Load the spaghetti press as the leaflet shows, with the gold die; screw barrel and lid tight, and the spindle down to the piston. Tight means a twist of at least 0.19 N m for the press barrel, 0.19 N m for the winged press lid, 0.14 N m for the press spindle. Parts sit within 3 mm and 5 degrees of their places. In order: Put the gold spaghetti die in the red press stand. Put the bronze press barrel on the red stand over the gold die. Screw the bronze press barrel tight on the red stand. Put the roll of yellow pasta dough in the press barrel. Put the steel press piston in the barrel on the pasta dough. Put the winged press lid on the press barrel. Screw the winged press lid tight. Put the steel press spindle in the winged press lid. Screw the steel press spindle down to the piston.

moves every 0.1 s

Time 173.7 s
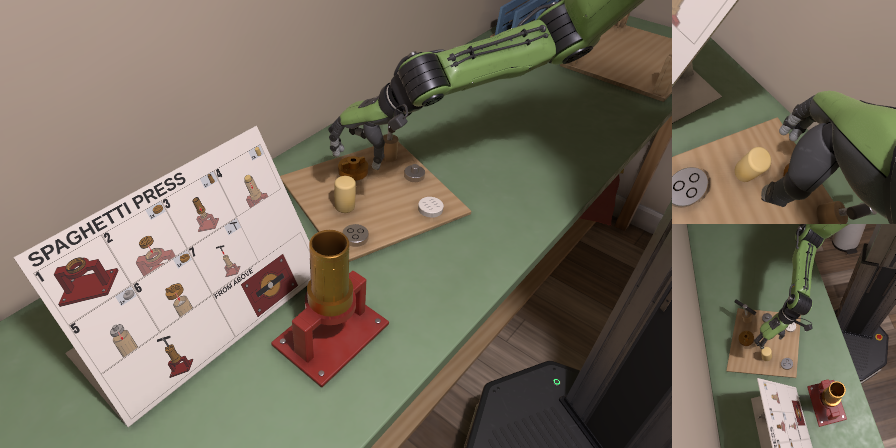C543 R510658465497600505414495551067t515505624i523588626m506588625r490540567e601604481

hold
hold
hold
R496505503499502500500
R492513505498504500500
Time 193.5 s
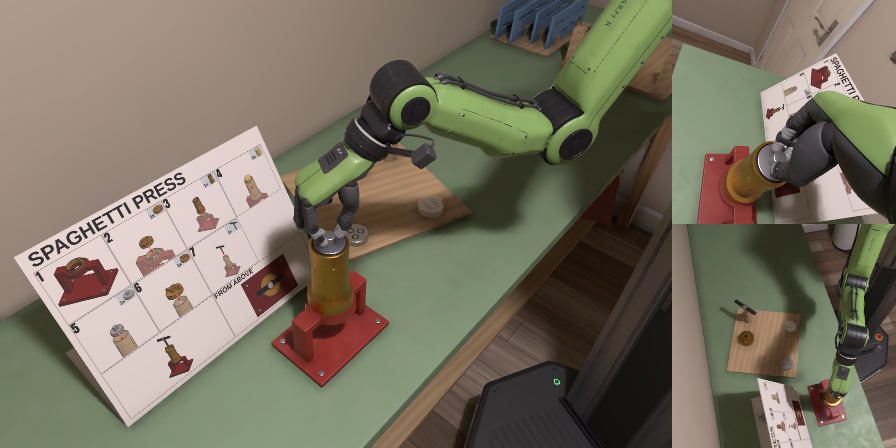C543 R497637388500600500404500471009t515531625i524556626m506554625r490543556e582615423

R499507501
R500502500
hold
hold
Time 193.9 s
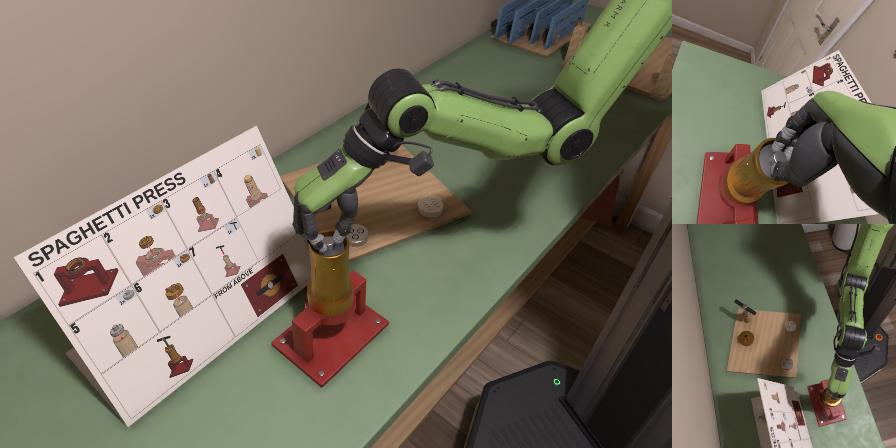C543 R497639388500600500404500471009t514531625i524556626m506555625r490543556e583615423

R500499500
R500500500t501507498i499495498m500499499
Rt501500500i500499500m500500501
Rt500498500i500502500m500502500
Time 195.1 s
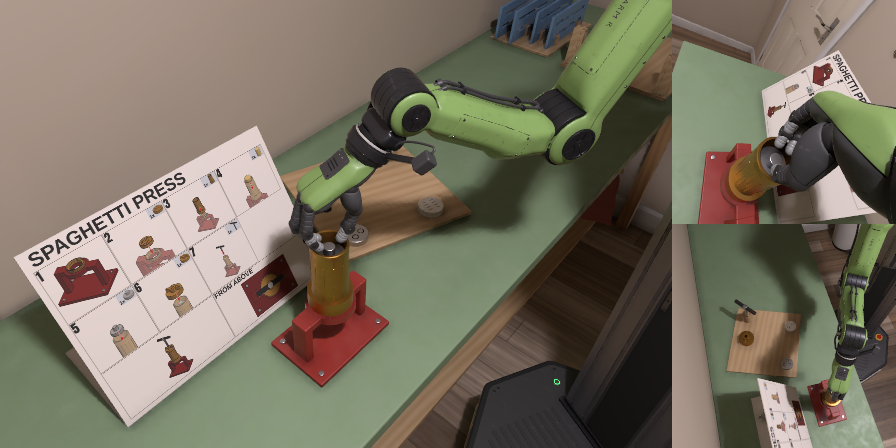C543 R498639388500600500404500471020t515529623i523565624m506563623r490541563e583615423

R498492500t500496501i500505501m500509503r500499503
R498485499t500502500i500502501m500502502
R500479499t500509498i500496499m500493499r500500498
R501476500t501512497i500494499m500491498r500500497
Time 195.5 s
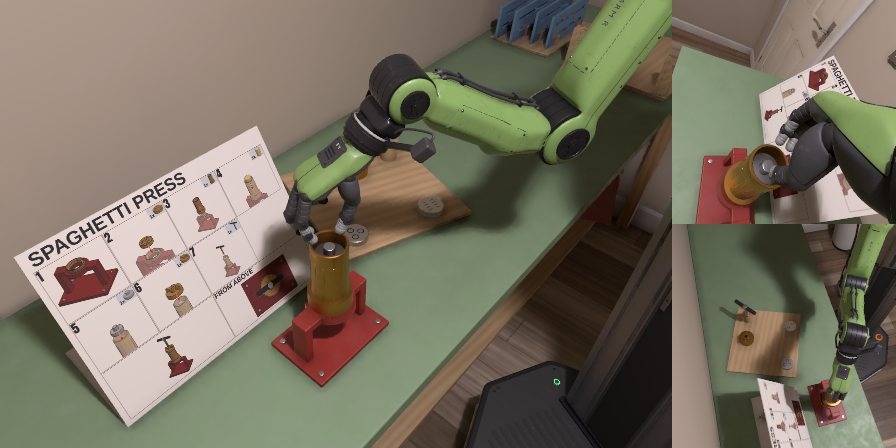C543 R497633388500600500404500471024t515529624i523568625m506568625r490541565e581614422

R502479500t500499500i500501500m501500500r500500501
R501486500t500499501i500501501m500501501r500500502
R500494500t499492502m500503501r500500503
hold
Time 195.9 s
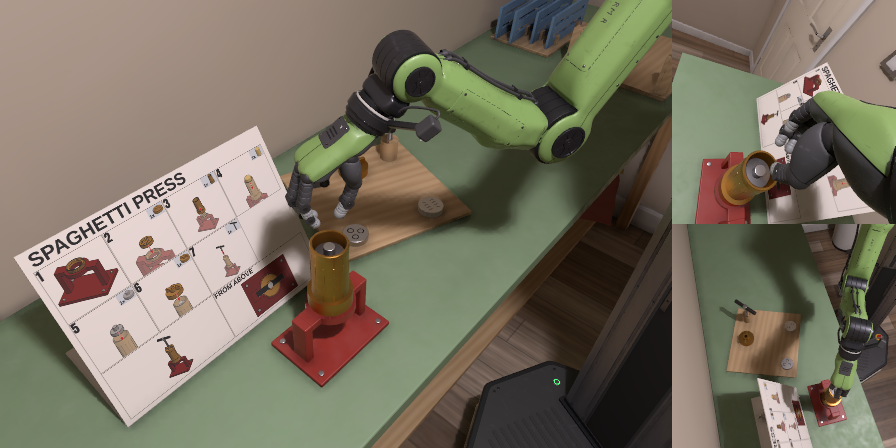C543 R497627388500600500404500471021t515531623i523568625m506567625r490541565e579613421

hold
hold
hold
hold
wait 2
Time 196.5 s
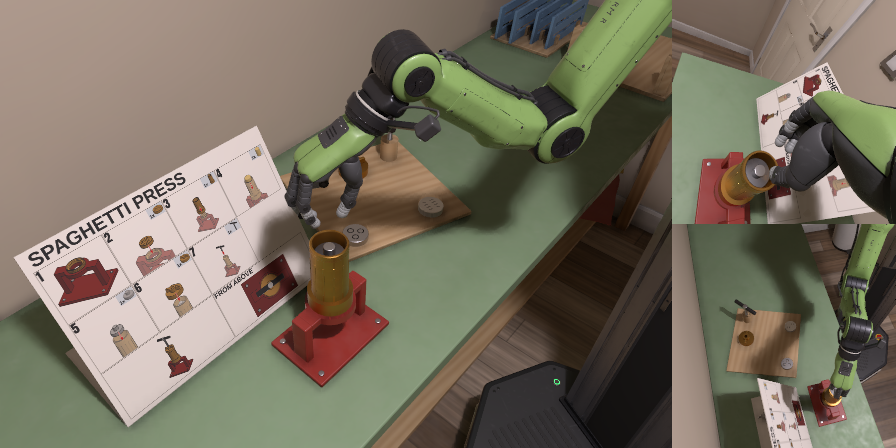C543 R497626388500600500404500471025t515527624i523567625m506567625r490541566e579613421

R500506511500504500500t500491500i500509500m500509500
R500512525500509499500t500483500i500517500m500517500
R501518541500515499500t500476500i500524500m500522500
R502523553500519500500t501475500i500522500m500525500
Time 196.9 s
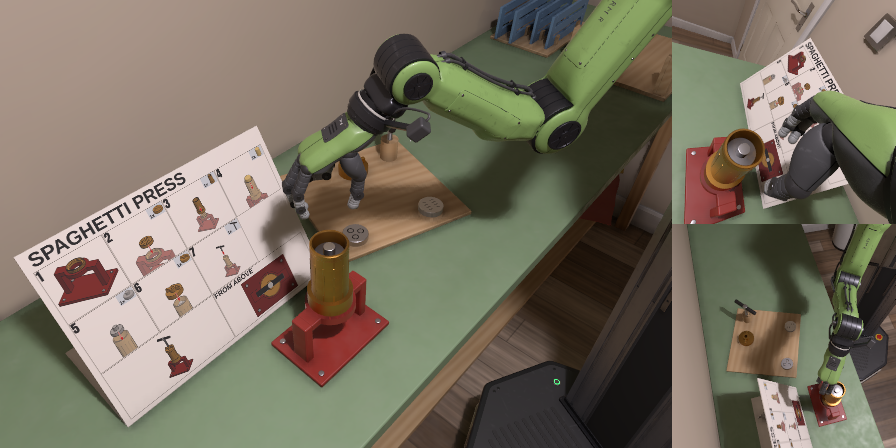C543 R498633401501600500401501488065t515507624i523588626m506587625r490541566e581615430

R504526559501520500500t500482500
R505525561502520500500t500490500i500509500
R505524561502520501500
R506525562502520501500
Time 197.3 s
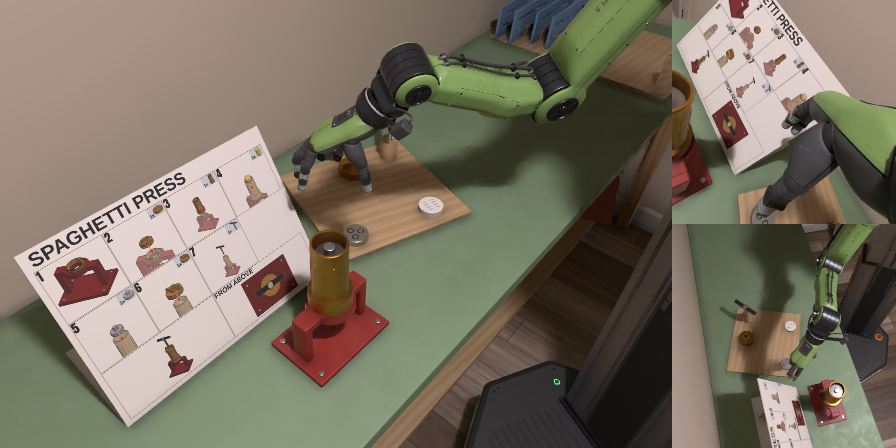C543 R500644427500600502402500518092t515493624i523600626m506600625r490541566e588615451

R507524562502519501500
R508523563503519501500
R509522563503519501500
R511521562502519501500
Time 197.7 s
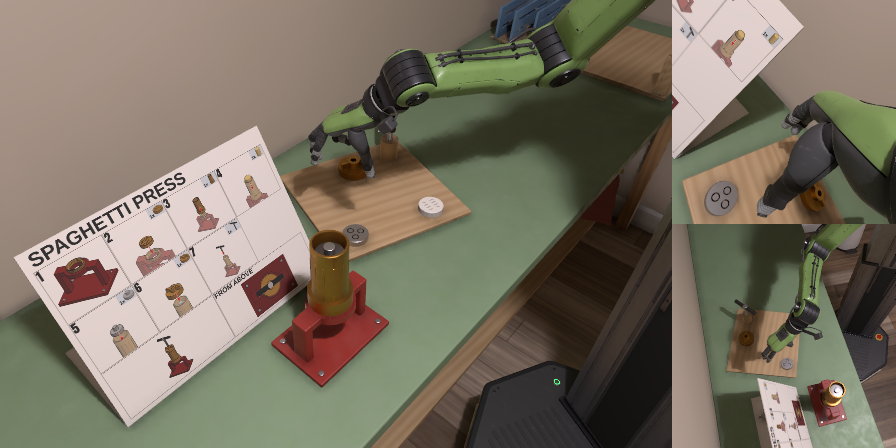C543 R504654454500600505411498545092t515493625i523600626m506600625r490541566e593610469

R512520562502519502500
R512519562503518502500
R513518561503518502500
R513516556502517503500
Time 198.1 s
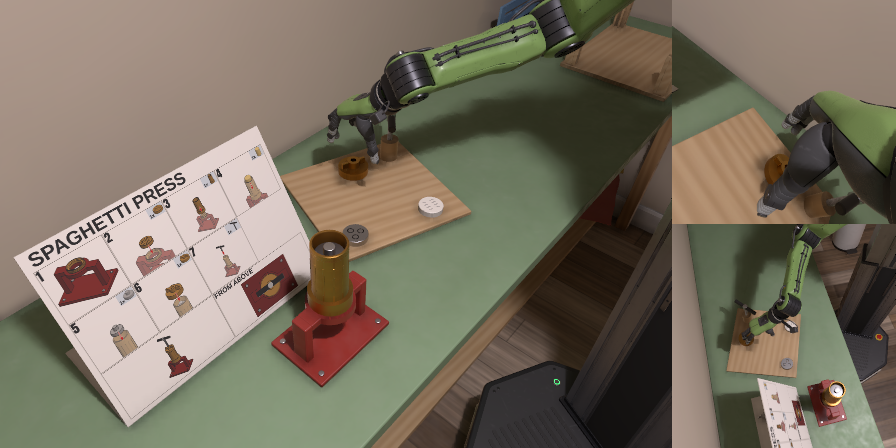C543 R509663480499600508427494568092t515493625i523600626m506600625r490541566e597602482

R511511544502513503500
R508506529501508502500
R504502514501504501500
R501500505
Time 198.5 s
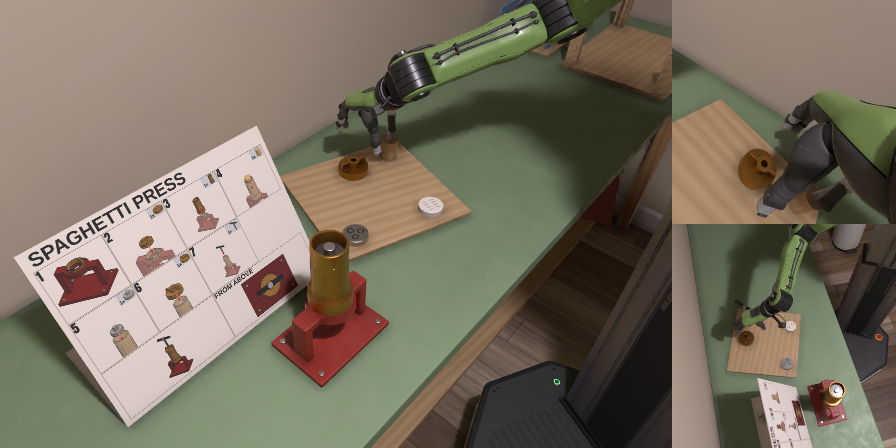C543 R512666491497600509435491575092t515493625i523600626m506600625r490541566e599599487

hold
hold
R499505503499504500500
R497512507498508500500
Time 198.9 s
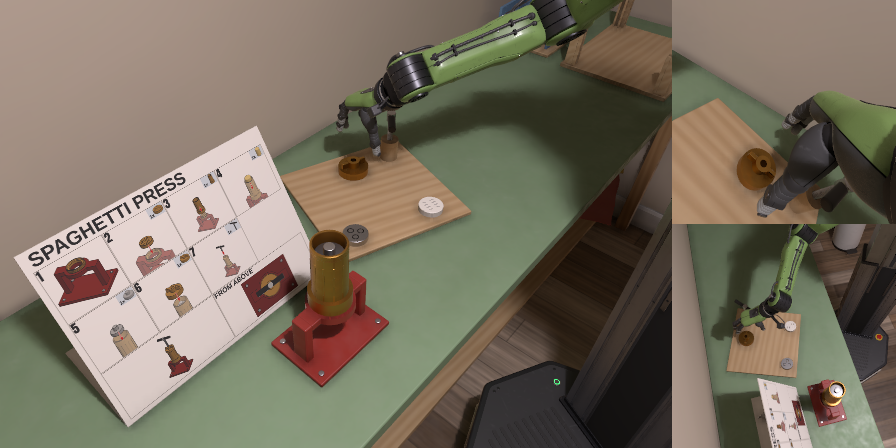C543 R512667492498600508438492578092t515493625i523600626m506600625r490541566e599599487

R495519511496513500500
R495524514496516500500
R496527513496512499500
R497527510497506499500
